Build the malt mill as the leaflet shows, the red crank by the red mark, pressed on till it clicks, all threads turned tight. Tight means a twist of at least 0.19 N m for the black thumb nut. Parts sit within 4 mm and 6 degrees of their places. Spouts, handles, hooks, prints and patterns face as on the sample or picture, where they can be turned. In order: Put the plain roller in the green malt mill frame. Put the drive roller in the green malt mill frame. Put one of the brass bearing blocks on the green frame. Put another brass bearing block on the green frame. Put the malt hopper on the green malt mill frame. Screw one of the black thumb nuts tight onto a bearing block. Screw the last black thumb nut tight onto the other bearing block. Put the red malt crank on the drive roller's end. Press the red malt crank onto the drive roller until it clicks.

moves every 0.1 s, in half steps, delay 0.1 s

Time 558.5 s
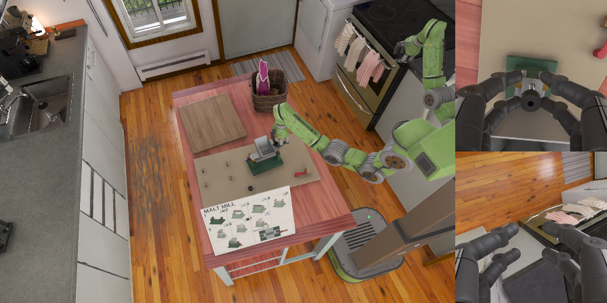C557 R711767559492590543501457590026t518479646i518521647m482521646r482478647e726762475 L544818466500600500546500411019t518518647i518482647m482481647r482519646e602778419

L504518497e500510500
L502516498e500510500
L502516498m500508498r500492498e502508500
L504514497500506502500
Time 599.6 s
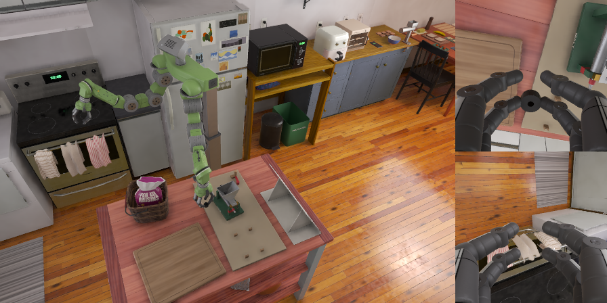C544 R262828657463590477416457468026t518479646i518521647m482521646r482478647e334823702 L470860518500600500580500560019t519518646i518482647m482482646r482518646e458817592

L524500512500450500500
L532498516500440500500
L534500518500436500500
L534498518500434500500
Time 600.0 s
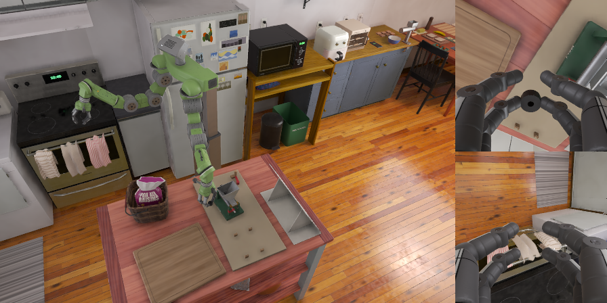C544 R261828657463590477416457468026t518479646i518521647m482521646r482478647e334823702 L475860520500600500552500585019t519518646i518482647m482482646r482518646e460815594

L534500516500434500500
Re498498498 L534498516498434500500e514504506
L532500516498434500500e514508508
L532500516500434500500e514502506
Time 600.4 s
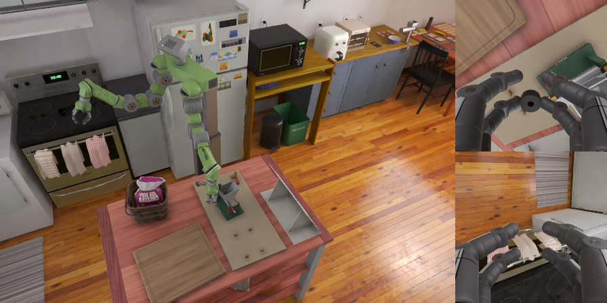C544 R262828657463590477416457468026t518479646i518521647m482521646r482478647e334823702 L482860523500600499507501600019t519518646i518482647m482482646r482518646e463814596

L534498516500434500500e514502504
L534500518500434500500m500515496e514504506
L534500516500434500500e514500504
L534498516500434500500m500515495e514500504
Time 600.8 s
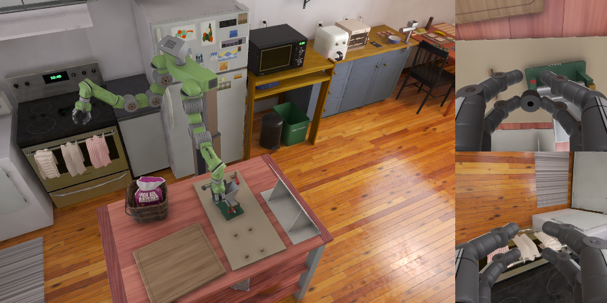C544 R261828657463590477416457468026t518479646i518521647m482521646r482478647e334823702 L489861526500600500460500592019t519518646i518482647m482481647r482518646e466815598

L534500516500436500500r500486495e514500506
L534500516500436500500e514502506
L532500516500434500500e514502504
L532500516500434500500e514502506
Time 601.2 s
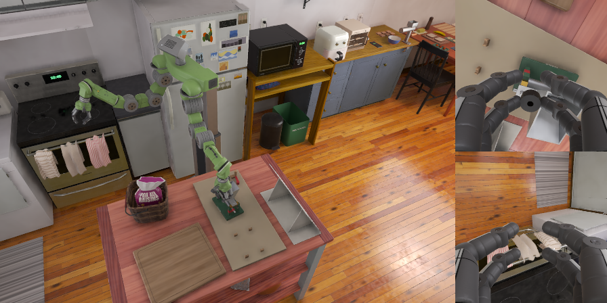C544 R261828657463590477416457468026t518479646i518521647m482521646r482478647e334823702 L496861528500600500422500563019t519518646i518482647m482481647r482518646e469815599

R500498504e500496498 L534498516500436500500e514506502
Re500498498 L534498516500434500500m500516494e514502502
L534498518500434500500e514496504
L532500518500434500500m500516493e514498506
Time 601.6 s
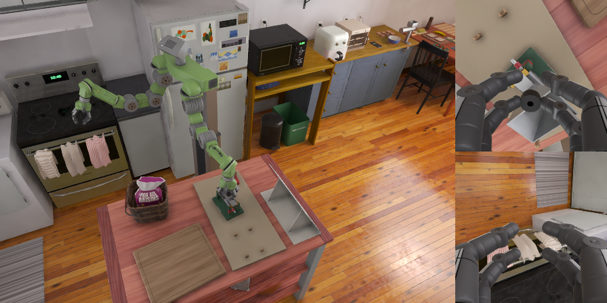C544 R261828657463590477416457468026t518479646i518521647m482521646r482478647e334823702 L504861531500600500401500514019t519518646i518482647m482482647r482518646e473815600

L534500516500434500500e514500506
L532502516500438500500r500486495e514500502
L530504514500442498500e512506504
Re498498498 L526514514500450498500e510514502
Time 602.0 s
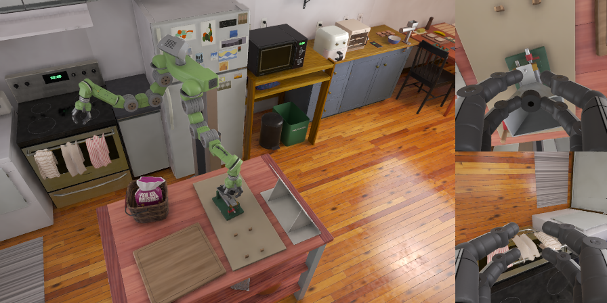C544 R261828657463590477416457468026t518479646i518521647m482521646r482478647e334823702 L510862534500600500404500473019t519518646i518482647m482482646r482518647e476815601

Re500496498 L520522512500460500500m500515494e508516502
L514536508500472500500
L508546506500484500500
L502548504
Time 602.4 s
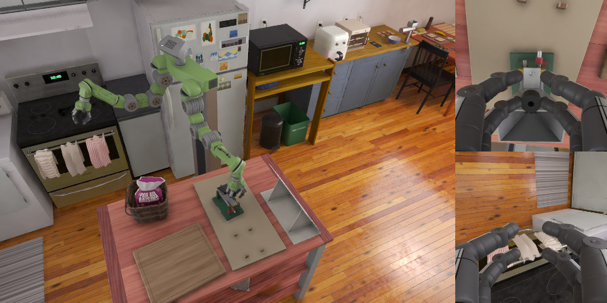C544 R261828657463590477416457468026t518479646i518521647m482521646r482478647e334823702 L514870535500600501415500448019t519518646i518482647m482482646r482518647e478819602

L500542504
L500530504
L500518504
hold
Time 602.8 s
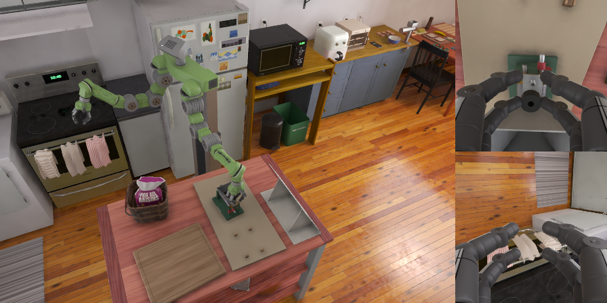C544 R261828657463590477416457468026t518479646i518521647m482521646r482478647e334823702 L514876535500600501415500448019t519518646i518482647m482482646r482518647e477823602

L500500504
hold
hold
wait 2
L502500500500494500500r500485495
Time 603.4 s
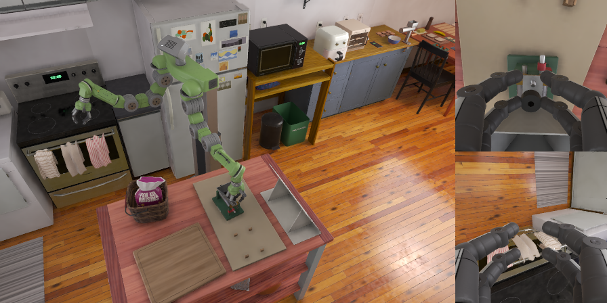C544 R261828657463590477416457468026t518479646i518521647m482521646r482478647e334823702 L514877535500600500415500448019t519518646i518482647m482482646r482518647e477824602

L502504498498488500500m500514494
L502508496498484500500
L502514498500482500500
L502514498500488500500
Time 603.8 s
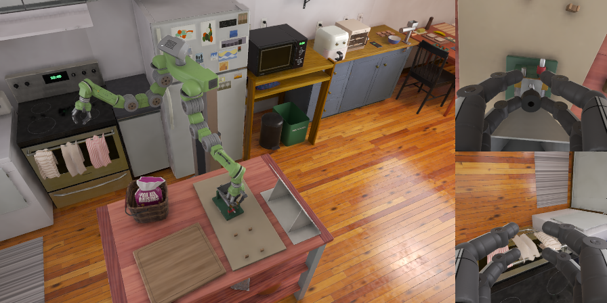C544 R261828657463590477416457468026t518479646i518521647m482521646r482478647e334823702 L515879534500600500421500439019t519518646i518482647m482482646r482518647e478823602

L502516502m500514495
L500516502
L500518504
L500516504500502500500
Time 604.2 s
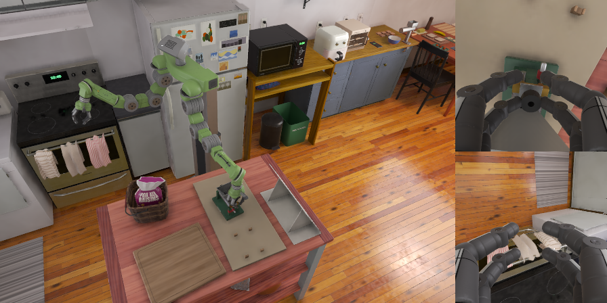C544 R261828657463590477416457468026t518479646i518521647m482521646r482478647e334823702 L515883534500600500422500438019t519518646i518482647m482482646r482518647e478825601

L500514504500506500500
L498510502498516500500
L496504500498526500500m500514496
L496498500500532500500
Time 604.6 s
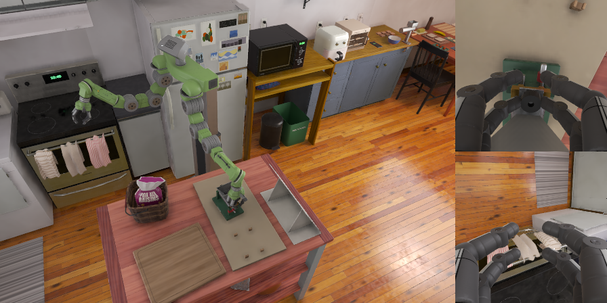C544 R261828657463590477416457468026t518479646i518521647m482521646r482478647e334823702 L514885534500600500417500444019t519518646i518482647m482482646r482518647e477827602

L496500500500536500500
L496500500500536500500
L496500500500534500500
L496500500500528500500
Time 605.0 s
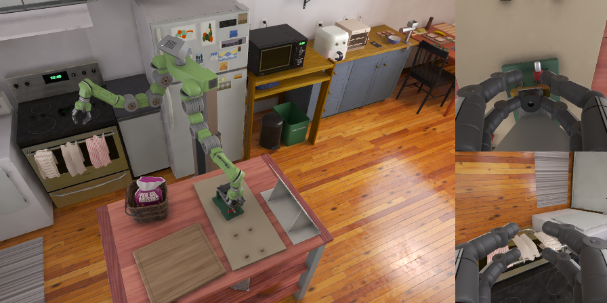C544 R261828657463590477416457468026t518479646i518521647m482521646r482478647e334823702 L513885533500600500406500467019t519518646i518482647m482482647r482518647e477827601

L498500502498520500500
L500500502498510500500
hold
L502500502500500500500
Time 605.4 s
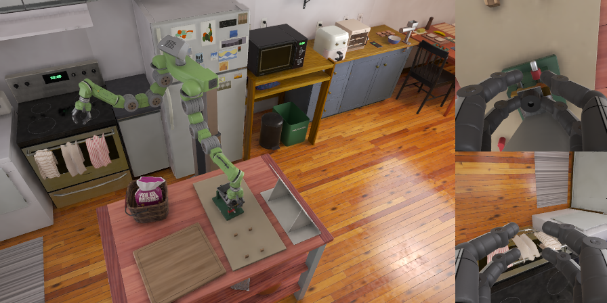C544 R261828658463590477416457468026t518479646i518521647m482521646r482478647e334823702 L513885533500600500402500479019t519518646i518482647m482482647r482518647e477828601

hold
Lt500503500i500497500m500512496r500488495
Lt500507500i500493500m500507496r500492495
Lm500505497r500493496
Lm500504497r500494496
Lm500503498r500495497
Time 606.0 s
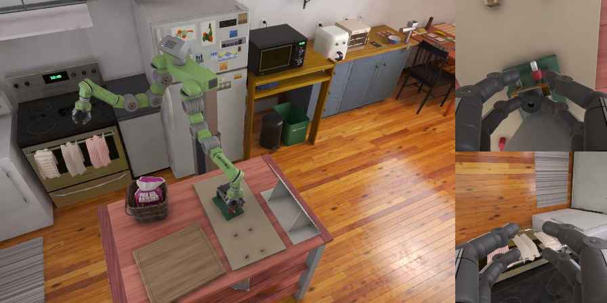C544 R261828657463590477416457468026t518479646i518521647m482521646r482478647e334823702 L513886533500600500402500479032t519524647i518477647m482482645r482519645e477828601

Lm500502499r500496498
Lm500501499r500497499
Lm500501500r500498500
L500496502500496500500m500499500r500499500
L504492504500478500500m500499501r500499500
L504490508500460500500m500498501r500500501
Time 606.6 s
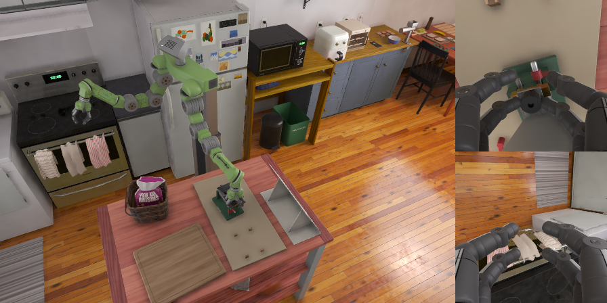C544 R261828657463590477416457468026t518479646i518521647m482521646r482478647e334823702 L513886533500600500403500476033t519525646i518476647m482480645r482520645e477828601

Re500498498 L496492524500456500500m500498501r500501501e494508516
L486496536500462500500m500497501r500501500
L480498524500478500500r500503501
L482496498500492500500r500503501
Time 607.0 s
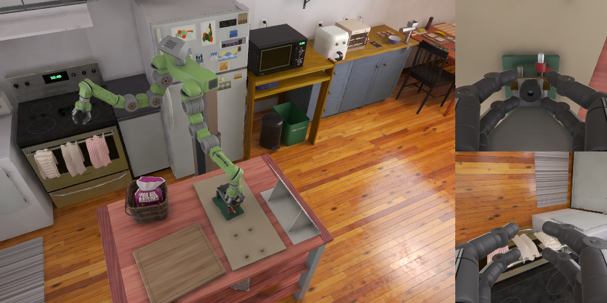C544 R261828657463590477416457468026t518479646i518521647m482521646r482478647e334822702 L512885537500600500414500449033t519525646i518476647m482477646r482521646e475829605

L502500460r500503501
L528500436m500499500r500502500
L544498458
L546500506m500506499
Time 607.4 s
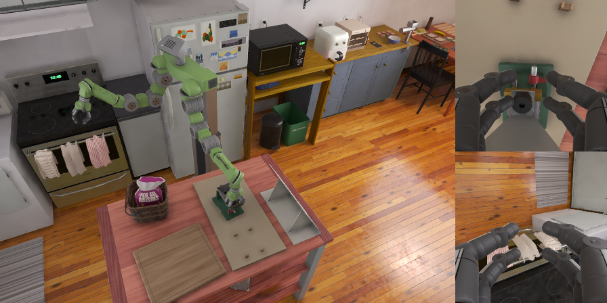C544 R261828658463590477416457468026t518479646i518521647m482521646r482478647e334822702 L514884529500600500415500448033t519525646i518476647m482472647r482524647e477825598

L518500556
L482494578m500501500
L454496550
L454498502r500494499
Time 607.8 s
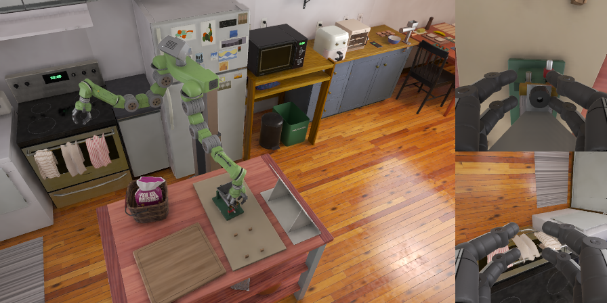C544 R261828658463590477416457468026t518479646i518521647m482521646r482478647e334823702 L514885539501600499415500448033t519525646i518475647m482476647r482527647e475829607

L484500448
L520502426r500499500
L546502456
L548502504m500506499
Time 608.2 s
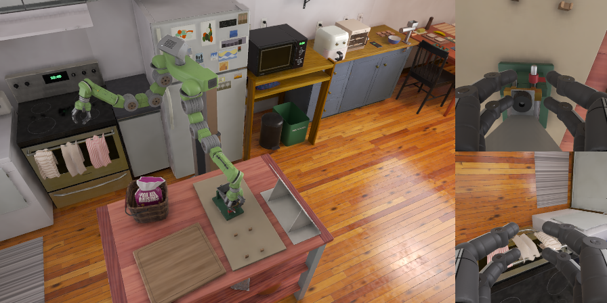C544 R261828657463590477416457468026t518479646i518521647m482521646r482478647e334822702 L515884529500600501414501448033t519525646i518475647m482474647r482525647e479823597

L518500556
L480492578
L454494552
L452496504r500494499
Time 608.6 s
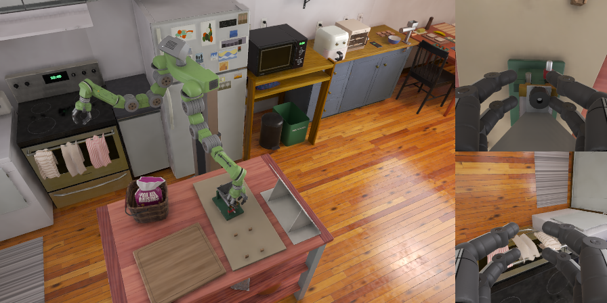C544 R261828658463590477416457468026t518479646i518521647m482521646r482478647e334823702 L514885539501600499415500448033t519525646i518475647m482476647r482527647e475828607

L482500448
L522504426
L548502456
L548504504
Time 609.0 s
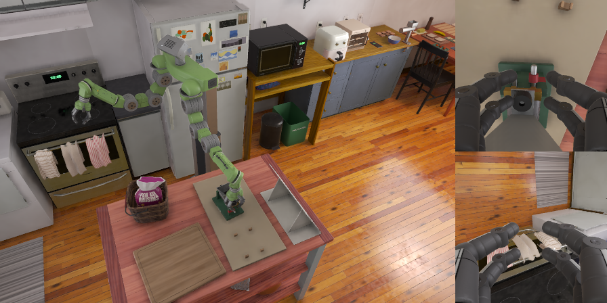C544 R261828658463590477416457468026t518479646i518521647m482521646r482478647e334822702 L513884529500600500414501448033t519525646i518475647m482472647r482525647e477824599

L518500556
L480492580
L454492550
L452496502
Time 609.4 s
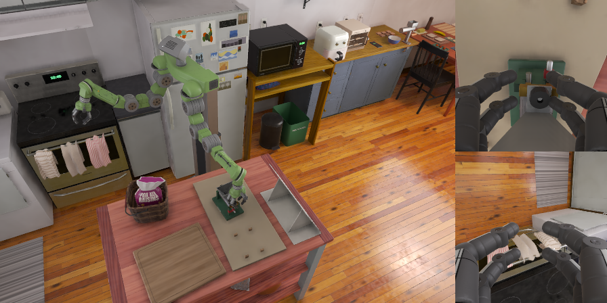C544 R261828658463590477416457468026t518479646i518521647m482521646r482478647e334823702 L514885539501600499415500448033t519525646i518475647m482476647r482527647e475827607

L482500448
L522504426
L548502456
L548504504
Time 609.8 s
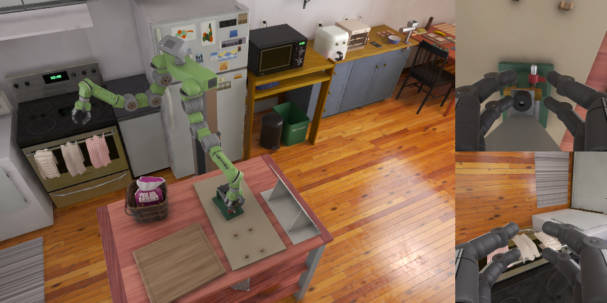C544 R261828657463590477416457468026t518479646i518521647m482521646r482478647e334822702 L515885529500600501414501448033t519525646i518475647m482474647r482525647e479821597

L518500556
L480492580
L454494552
L454496504
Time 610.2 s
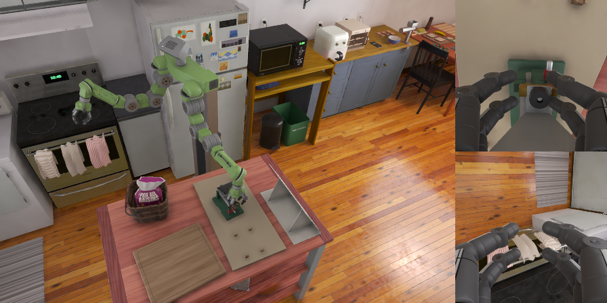C544 R262828657463590477416457468026t518479646i518521647m482521646r482478647e334823702 L515885538500600500415500448033t519525646i518475647m482476647r482528647e477825605

L484498448
L522504426
L546504454
L548504504
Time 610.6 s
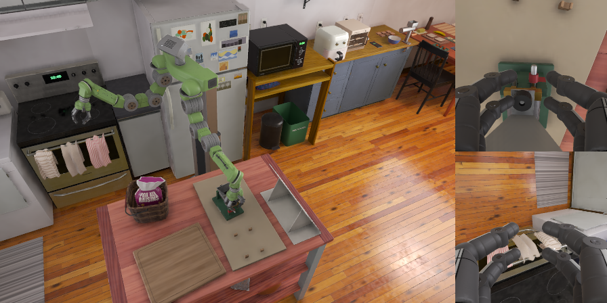C544 R261828657463590477416457468026t518479646i518521647m482521646r482478647e334822702 L515885529500600501414501448033t519525646i518475647m482474647r482525647e479820597

L518500556
L484492582
L476492566
hold
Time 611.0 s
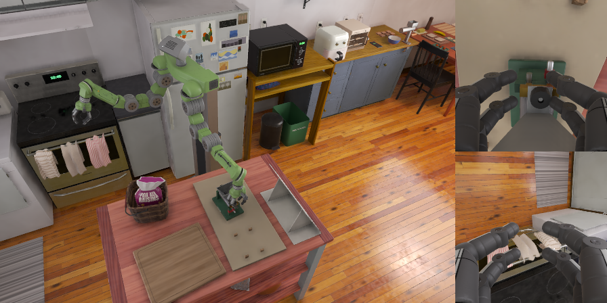C544 R262828657463590477416457468026t518479646i518521647m482521646r482478647e334823702 L516885539500600500414500448033t519525646i518475647m482476647r482530648e477824605

hold
hold
Re500498498 L480504486t499498500e492510492
L462502472
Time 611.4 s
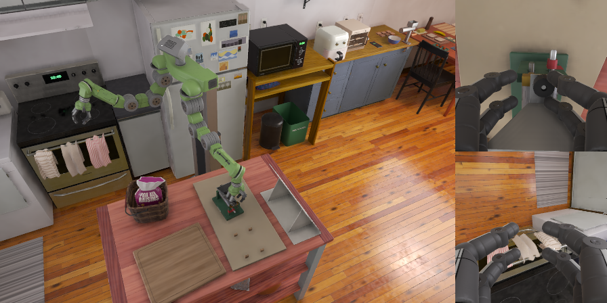C544 R262828657463590477416457468026t518479646i518521647m482521646r482478647e334822702 L514885539500600500415500448033t518525647i518475647m482476647r482525647e476826607

L482498448
L516494434
L542496462
L546498506t500501500
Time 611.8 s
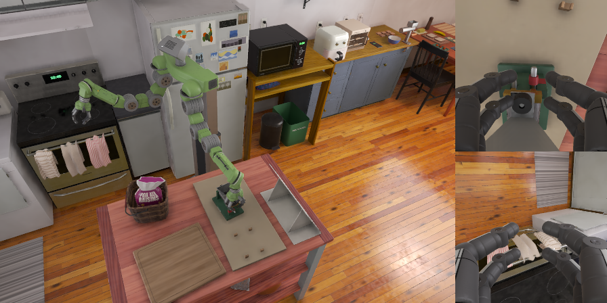C544 R261828658463590477416457468026t518479646i518521647m482521646r482478647e334822702 L515885529500600501414501448032t518524647i518475647m482474647r482525647e479821597

L520500554
L482496574
L456496548
L454498504r500494499
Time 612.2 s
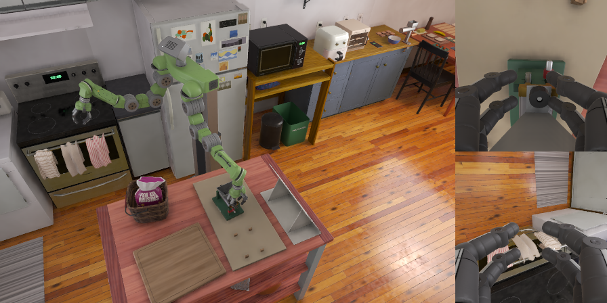C544 R262828657463590477416457468026t518479646i518521647m482521646r482478647e334822702 L514885539500600499415500448033t518525647i518475647m482476647r482526647e475826607

L482498452
L520502428r500499500
L546502456
L548502504
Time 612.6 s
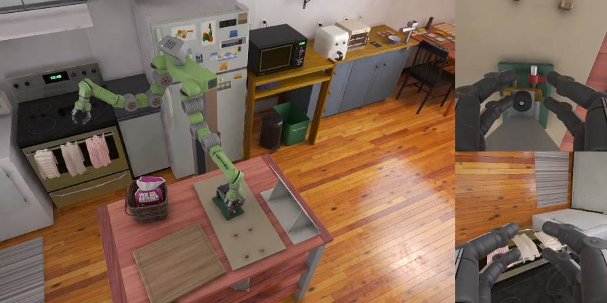C544 R261828658463590477416457468026t518479646i518521647m482521646r482478647e334822702 L513885529500600500415501448033t518525647i518475647m482472647r482524647e477822599

L520500556
L480492578
L454492550
L452496504
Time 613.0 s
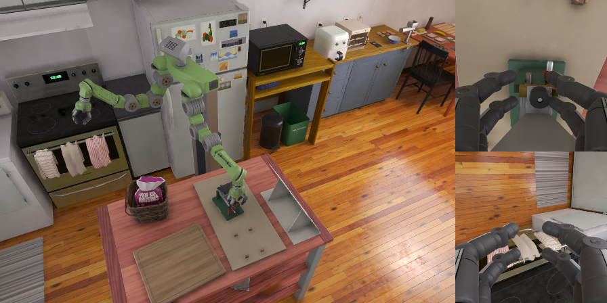C544 R261828658463590477416457468026t518479646i518521647m482521646r482478647e334822702 L514885539501600499415500448033t518525647i518475647m482476647r482526647e475825607

L484500450
L522504426
L548502454
L548504504
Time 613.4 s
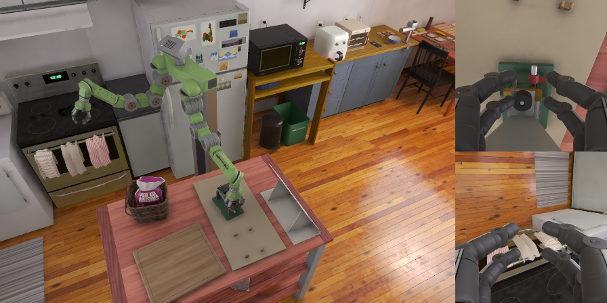C544 R261828658463590477416457468026t518479646i518521647m482521646r482478647e334822702 L513885529500600500414501448033t518525647i518475647m482472647r482524647e477821599

L518500556
L480492580
L454492552
L450496508r500493498
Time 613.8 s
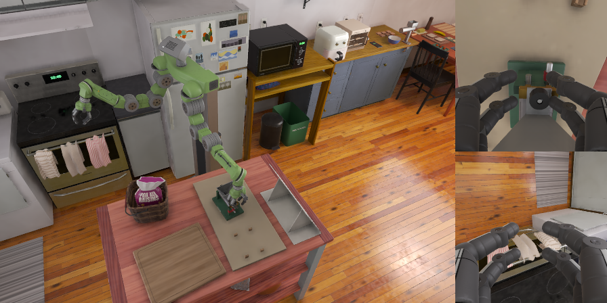C544 R262828657463590477416457468026t518479646i518521647m482521646r482478647e334822702 L514885539501600499415500448033t518525647i518475647m482476647r482527647e475824607

L482498450
L520504424r500499500
L548504454
L552504496
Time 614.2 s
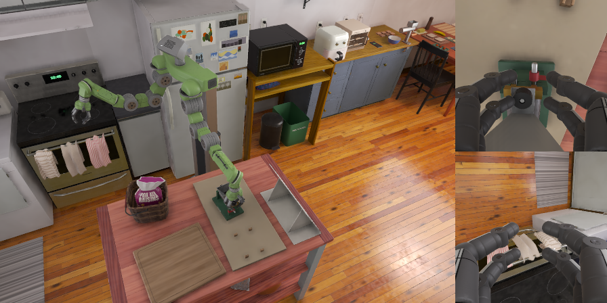C544 R261828658463590477416457468026t518479646i518521647m482521646r482478647e334822702 L514884529500600500415501448033t518525647i518475647m482474647r482524647e479819597

L524506552498494500500
L486494576498486500500
L468490548498476500500
L472494510502468500500
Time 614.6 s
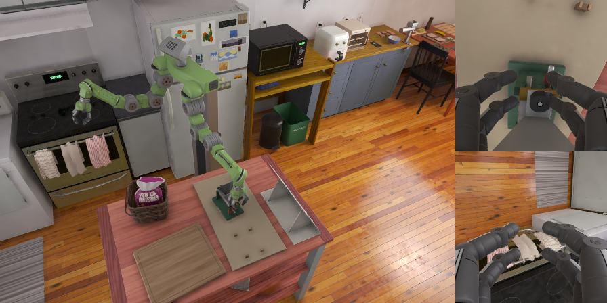C544 R262828656463590478416457468026t518479646i518521647m482521646r482478647e334822702 L516886537500600499419500442033t518525647i518475647m482476647r482531648e478822604

L494498484500462500500r500495499
L512506482500464500500
L516508488500476500500
Lr500500499e504546494
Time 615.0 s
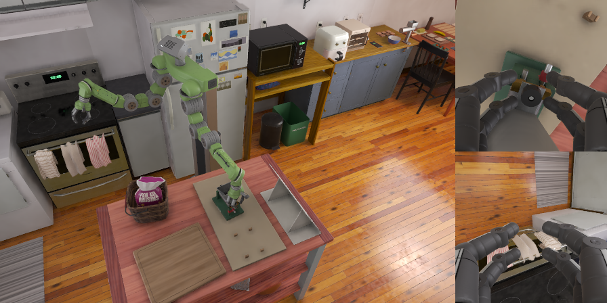C544 R261828658463590477416457468026t518479646i518521647m482521646r482478647e334822702 L515886535501600500437500423033t518525647i518475647m482476647r482524647e477820602

hold
Lr500501500
hold
hold
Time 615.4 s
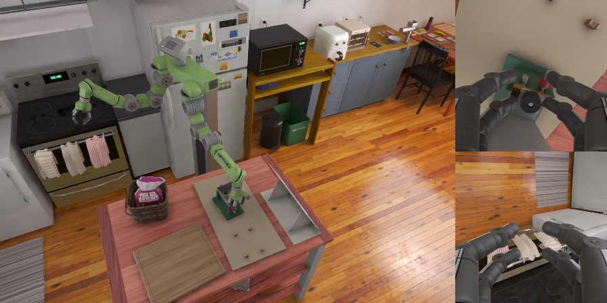C544 R261828658463590477416457468026t518479646i518521647m482521646r482478647e334822702 L515886535501600500437500422033t518525647i518475647m482476647r482525646e477820603

L498498502
hold
L500500502
hold
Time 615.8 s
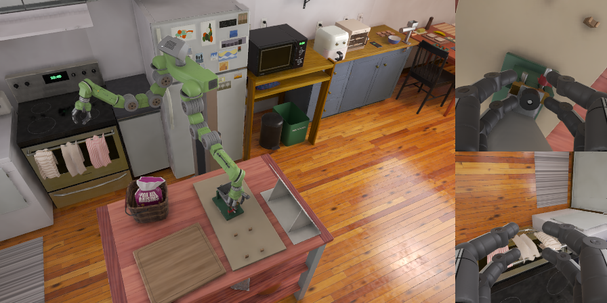C544 R261828657463590477416457468026t518479646i518521647m482521646r482478647e334822702 L515886535501600500437500422033t518525647i518475647m482476647r482525647e477820602

hold
Le502548496
hold
hold
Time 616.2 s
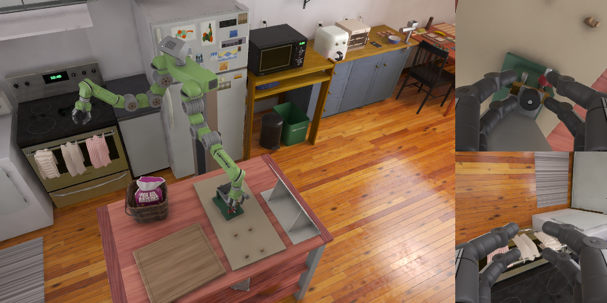C544 R261828658463590477416457468026t518479646i518521647m482521646r482478647e334822702 L515886535501600500437500422033t518525647i518475647m482476647r482525647e477820603

Lm500513500r500489501
Lm500519494r500481494
Lm500519493r500481493
Lm500519493r500481493
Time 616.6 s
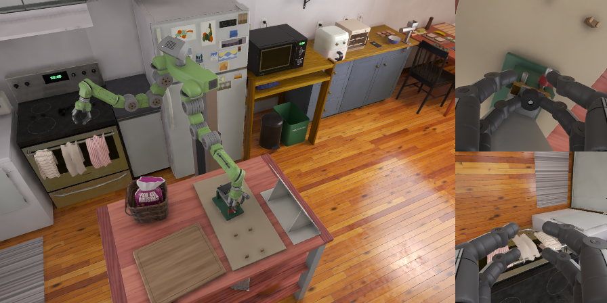C544 R261828657463590477416457468026t518479646i518521647m482521646r482478647e334822702 L515886535501600500437500422033t518525647i518475647m482482647r482518646e477820603

Lm500519492r500481492
hold
Lr500482492
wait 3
L500496502
L502496500
hold
hold
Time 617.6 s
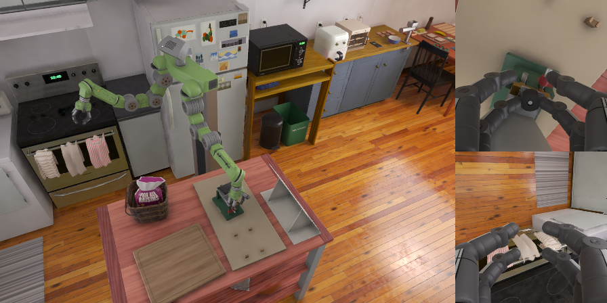C544 R261828657463590477416457468026t518479646i518521647m482521646r482478647e334822702 L515886535501600500437500423033t518525647i518475647m482482646r482517646e477820602

hold
L500496498500520502500
L496496496500542502500
L496494496500552500500
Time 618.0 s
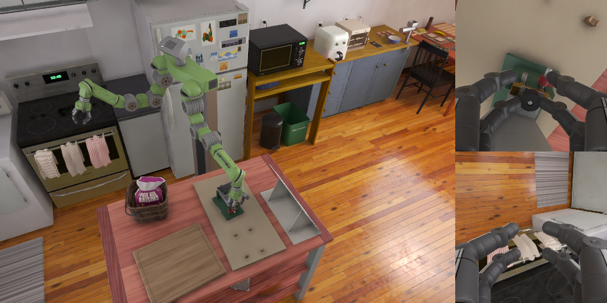C544 R261828657463590477416457468026t518479646i518521647m482521646r482478647e334822702 L515886535500600500433500426033t518525647i518475647m482482646r482517646e477820602

L494496496500552500500
L494496496498554500500
L494494498498550500500
L496494498500534500500
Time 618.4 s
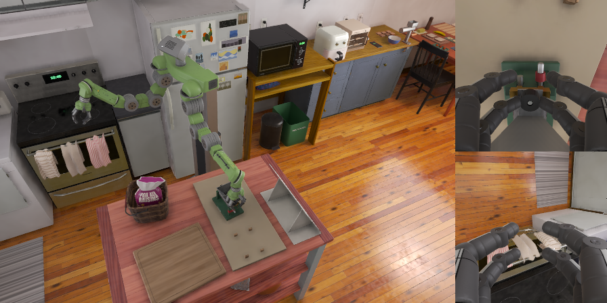C544 R261828657463590477416457468026t518479646i518521647m482521646r482478647e334822702 L513886534500600500409500459033t518525647i518475647m482482646r482517646e477821602

L500496500
hold
hold
Lm500510497r500491497
L500496500500500500500m500501500r500499500
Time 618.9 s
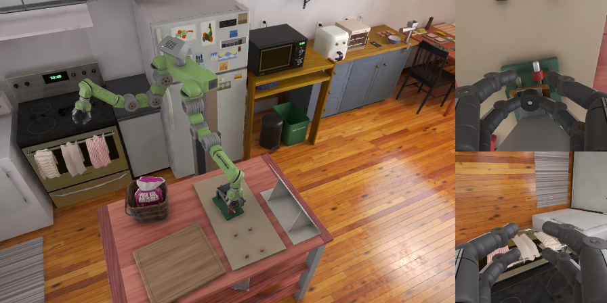C544 R261828657463590477416457468026t518479646i518521647m482521646r482478647e334822702 L513886533500600500405500468033t518525647i518475647m482482646r482517646e477822601

Lt500501500i500499500m500499500r500501500e500506498
L500496502t500502500i500498500m500499500r500502500
L500492502t500503500i500497500m500499500r500502500
L500482502t500504500i500496500m500498500r500503500
